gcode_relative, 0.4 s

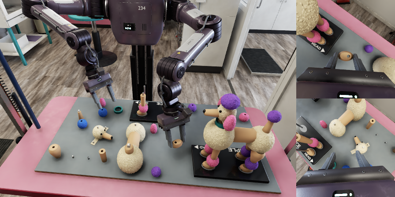R 527 -86 149, 30 34 -89, 75 -66 0, 62. L 680 221 107, 34 20 -92, 51 -86 0, 46. Base. Camera 1154 152 703, -77 -7 -63, -9 100 0

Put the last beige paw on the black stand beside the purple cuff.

T1 G91 G1 X77.5 Y-85.0 Z-16.8 A1.6 B-1.0 C-8.3 S62.4
T2 G91 G1 X-45.2 Y-4.2 Z22.6 A-2.2 B3.4 C27.9 S32.4
